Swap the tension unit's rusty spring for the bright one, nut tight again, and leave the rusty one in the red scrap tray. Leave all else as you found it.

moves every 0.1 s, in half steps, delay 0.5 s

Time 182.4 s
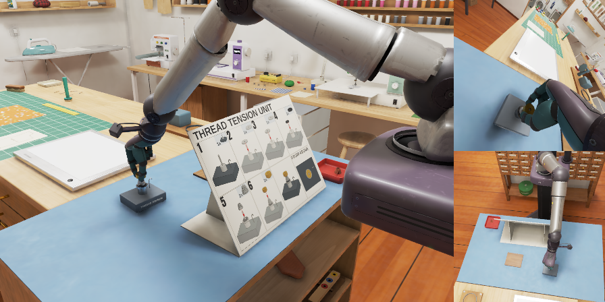C523 R437615477499600498448501586008t520530624i516562626m507544563r490542556l478541551e504503411

R510496500500542498500
R510498500500558496500
R510498500498574496500
R510498498498586496500
R510498498498590498500
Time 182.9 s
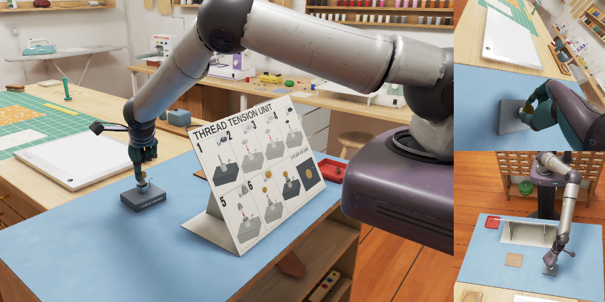C523 R437614477498600500479499598009t518529624i516561626m507545562r490543556l478541551e500511400

R510498496500592498500
R510498496500578498500
R510498494498552496500
hold
Rt501515495
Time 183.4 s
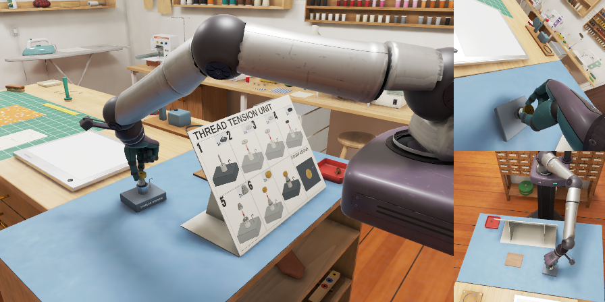C523 R437614478499600500525500597009t517529624i516561626m507545562r490543556l478541551e498523401

R510496494498504498500
hold
R508498494
hold
R504498500500500500500
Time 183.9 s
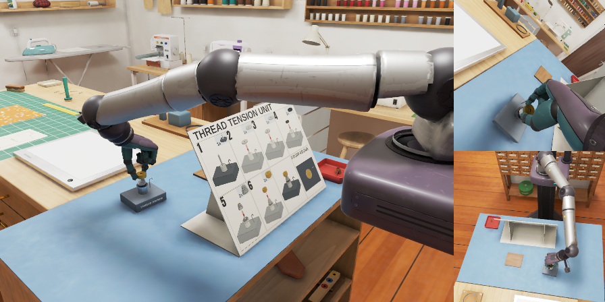C523 R438614478499600501556500583009t516529624i516561626m507545562r490543556l478541551e498535410

Rt502515496
hold
hold
hold
hold
R508496492498492498500t501508498i501491497
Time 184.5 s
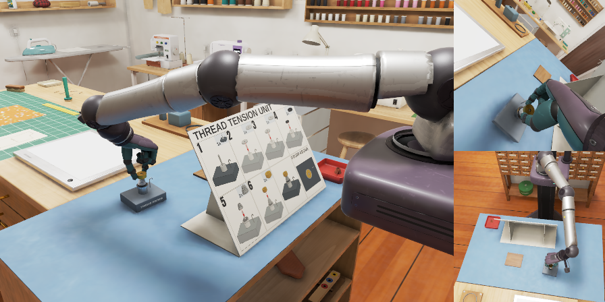C523 R437614478499600501557499582009t516529624i516561626m507545562r490543556l478541551e499535411

R510496490498484498500t499500500i500499500
R510496490498482498500t500498500i500502500
R510496490498482498500t500496500i500504500
R508494492t499490500i500510499m500499503r500499502l500499501
R506490494t498486500i499514499m500499507r500496504l501497503
R504480498t498491500i499514499m500499509r500499505l500498505
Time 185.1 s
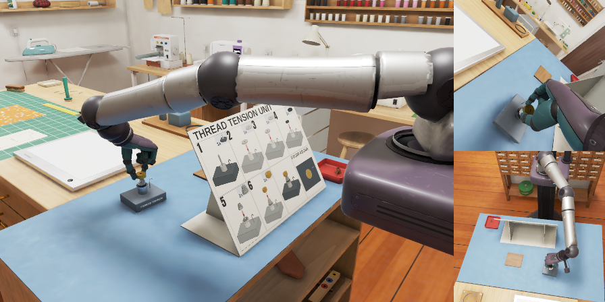C523 R437614479499600501555499583009t517529624i516562626m507545562r490543556l478541551e498534409

R506470500t499498500i499505500r500499503
R508454498t500490500i500510500m499500505r500500506l500500502
R514438494t500478500i500520500l500501503
R530420483t500473498i500525498r500499505
R547410473m500500501r500500502
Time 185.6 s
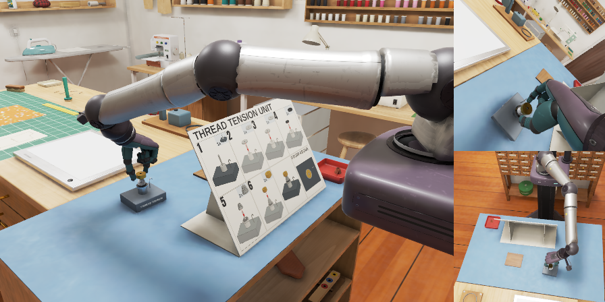C523 R438613477500600501548500588027t516517625i516576625m507544567r490541558l479539553e498530406

R565410464l501500501
R575420458
R573436458
R567450462l500499501
R555464469
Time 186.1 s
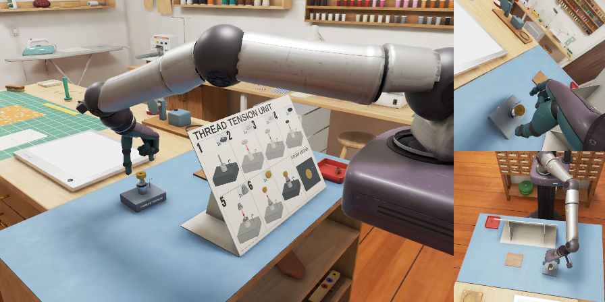C523 R440603476500600500548500588064t515493624i515601625m506544574r490540566l478540558e498518400

R543474477
R532482483
R522488489
R514492494
hold
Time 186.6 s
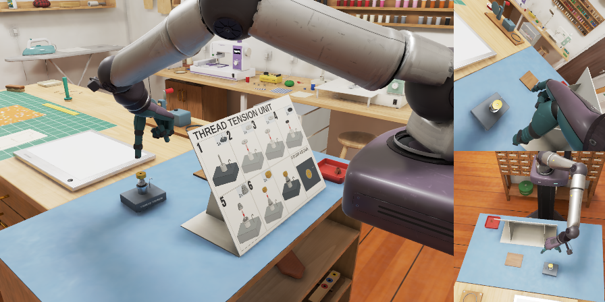C523 R453589469499600500547500588071t515488623i515605623m506544574r490540566l479539559e503500388

hold
R504498500
hold
hold
hold
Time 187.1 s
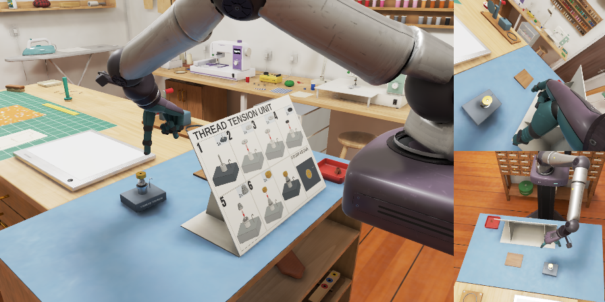C523 R457586466500600500548500588071t515488623i515605623m506544574r490540566l478539559e505497385

hold
R504498500
hold
hold
R504498502
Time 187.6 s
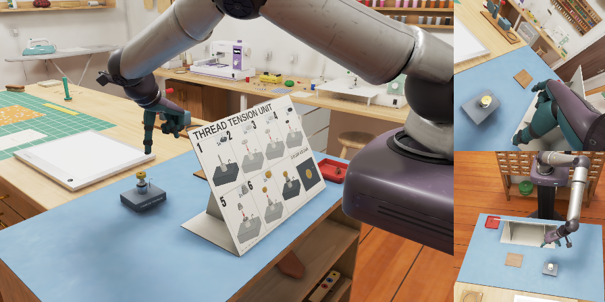C523 R458586466500600500548500588071t515488623i515605623m506544574r490540566l478539559e505496385

hold
hold
hold
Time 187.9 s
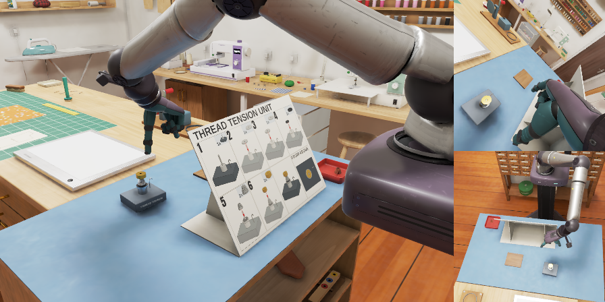C523 R458586466500600500548500588071t515488623i515605623m506544574r490540566l478539559e505496385

hold
hold
hold
hold
hold
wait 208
done
